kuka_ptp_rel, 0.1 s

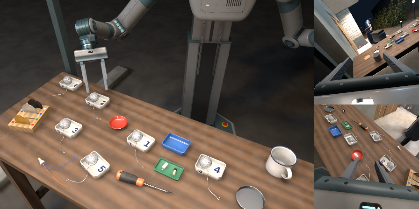R joints -23 33 43 125 -115 83 -25, 411 -516 146, 61 20 -77, 32 -95 1, 64. L joints -24 25 50 128 -78 68 -69, 414 418 285, 80 -57 -19, -59 -73 -34, 128. Torso joints 812. Base. Camera 1244 -219 817, -75 -4 -67, -6 100 0

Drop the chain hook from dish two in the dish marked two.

R: PTP_REL {A1 0.33, A2 -0.51, A3 -0.91, A4 -2.28, A5 -0.60, A6 -0.79, A7 -2.14}
L: PTP_REL {A1 0.00, A2 -0.02, A3 -0.02, A4 -0.04, A5 0.00, A6 0.01, A7 -0.06}
